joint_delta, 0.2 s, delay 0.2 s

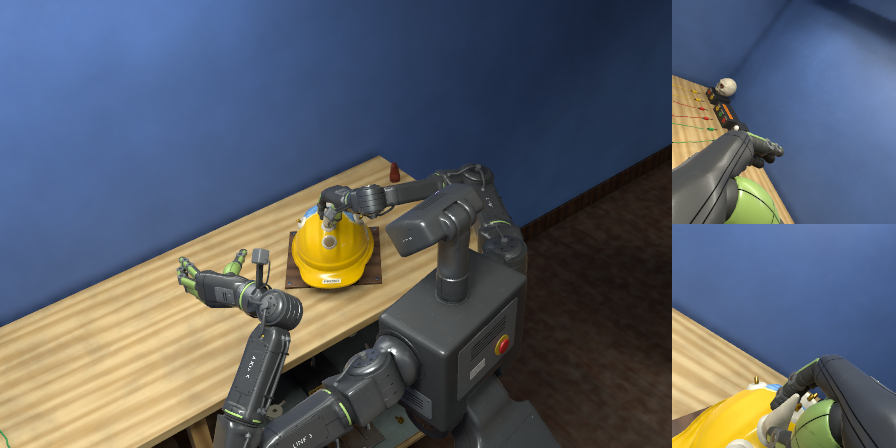R joints 87 46 -77 117 -144 87 -98, 558 -174 201, 38 1 -93, 90 -22 36, 15, tips 15 31 124, 23 59 125, 9 63 125, -10 43 57, -21 41 52. L joints 66 83 -4 140 67 -84 134, 377 302 476, 82 -55 -16, -56 -83 -3, 96, tips 15 12 123, 21 -106 124, 4 -106 125, -13 -107 122, -28 -104 102. Torso joints 339. Base. Camera -640 906 1422, 58 -54 -61, -72 -69 -8

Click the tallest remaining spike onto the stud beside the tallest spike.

R476510487488478470502485t504537482i497481492m497480490r500500500l500500499 L520486481499493488497500 B500500500
